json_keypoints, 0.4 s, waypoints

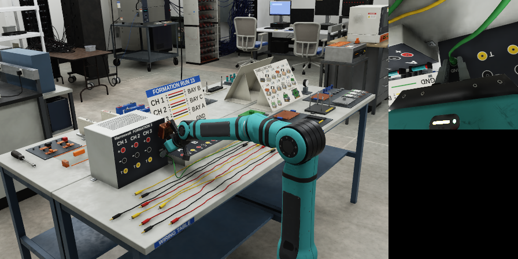R 740 -171 80, 74 -10 -67, 14 99 0, 20. Camera -305 1071 795, 54 -77 -35, -83 -56 -5
{"arm": {"points": [651.4, -158.3, 160.1, 736.8, -190.6, 79.7, 742.5, -150.5, 79.8]}}

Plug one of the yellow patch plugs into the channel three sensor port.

{"arm": {"points": [567.3, -127.7, 202.5, 658.6, -126.3, 122.1, 649.1, -87.0, 122.2]}}
